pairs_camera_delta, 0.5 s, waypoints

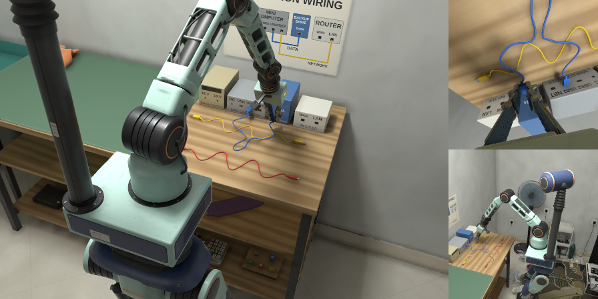R 182 -120 1515, 18 48 86, -89 -28 35, 15. Base. Camera 917, 2 -78 -62

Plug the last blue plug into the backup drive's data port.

position x=+4 y=+3 z=+23 rotation rx=+0.0 ry=-4.0 rz=-3.1 grip=-15 | base forward=+0 left=+0 turn_left=+0.0
